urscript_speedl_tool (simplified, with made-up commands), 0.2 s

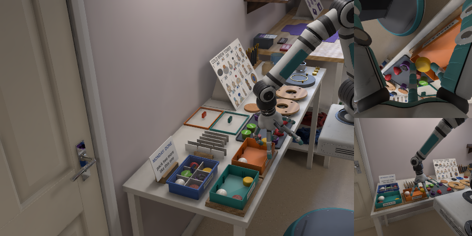R 356 893 1447, 23 96 13, -77 10 63, 116, tips 0 -119 127, 112 -36 129, 31 44 146, -15 20 156, -112 -36 129. Base. Camera 988, -3 47 88, 100 6 0

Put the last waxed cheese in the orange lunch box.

speedl(in_tool([0.016, 0.009, 0.063, 0.03, -0.02, -0.07]), a=5)
rq_move(73)
set_thumb([0.000, 0.000, 0.000])
set_index([0.000, 0.000, 0.000])
set_middle([0.000, 0.000, 0.000])
set_ring([0.000, 0.000, 0.000])
set_little([0.000, 0.000, 0.000])
set_base([0.000, 0.000, 0.00])
